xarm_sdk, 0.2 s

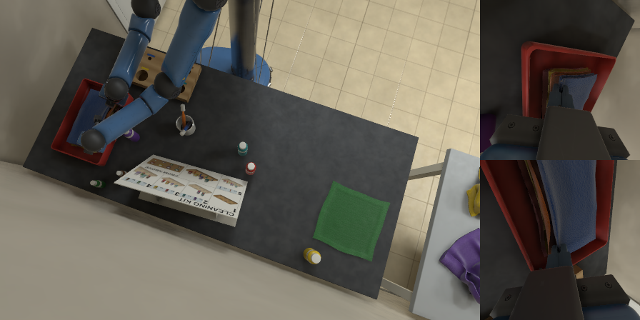R 556 170 64, 37 -34 -86, 63 -59 50, 4. L 690 317 64, 37 -34 -87, 64 -58 50, 5. Base. Camera 239 803 1188, -7 -16 -98, -92 39 0
right.set_servo_cartesian([556.0, 170.1, 64.0, 149.7, -0.2, 47.4])
right.set_gripper_position(40)
left.set_servo_cartesian([689.7, 316.9, 63.7, 149.9, -0.1, 47.6])
left.set_gripper_position(43)
base.move(0.0, 0.0, 0.0)

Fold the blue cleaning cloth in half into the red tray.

right.set_servo_cartesian([550.5, 174.1, 58.8, 149.9, -0.2, 47.3])
right.set_gripper_position(0)
left.set_servo_cartesian([684.7, 321.4, 58.3, 150.1, -0.2, 47.5])
left.set_gripper_position(0)
base.move(-0.1, 0.0, 0.0)
